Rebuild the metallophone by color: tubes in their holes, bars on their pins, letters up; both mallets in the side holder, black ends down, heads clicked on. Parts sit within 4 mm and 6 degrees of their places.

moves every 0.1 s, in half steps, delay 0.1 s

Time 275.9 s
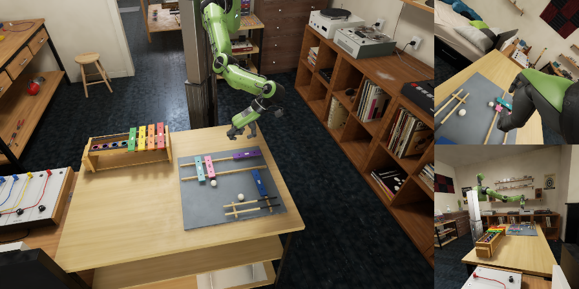C543 R520674444496600500403496477025t516519607i516575607m506543574r490540566e506630512

B500500533
R497500499 B500500523
B500500514
R497500499500502500500
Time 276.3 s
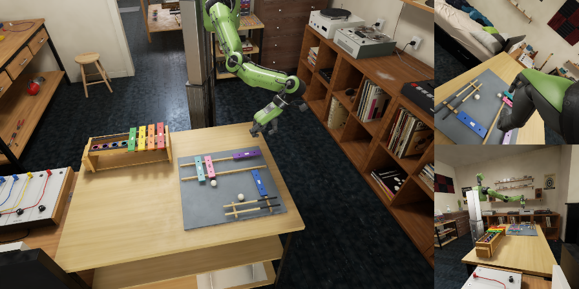C543 R539674448495600499405495468025t516519607i516575607m506543574r490540566e518629514

hold
hold
hold
hold
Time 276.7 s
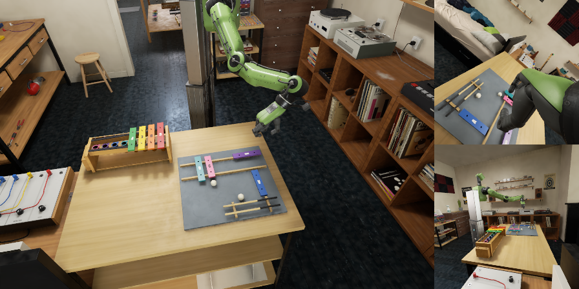C543 R541674448496600499406496468025t516519607i516575607m506543574r490540566e519629514

hold
R500502500
R500510500e500510500
R500520500e500522500
R501528502e500532500
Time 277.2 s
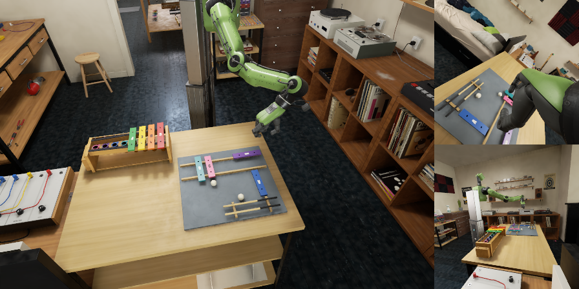C543 R540675448496600499406496468025t516519607i516575607m506543574r490540566e519630514

R500536500e500538500
R500546500e500542500
R500552500e501544502
R500550500e501544502
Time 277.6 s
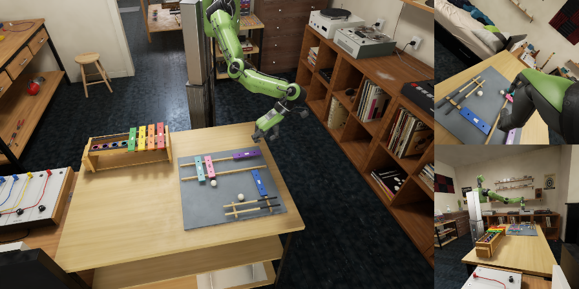C543 R540683448496600499406496468025t516519607i516575607m506543574r490540566e519638514

R501544502e500544500
R501540502e500542500
R500540500e500540500
R500540500e500540500
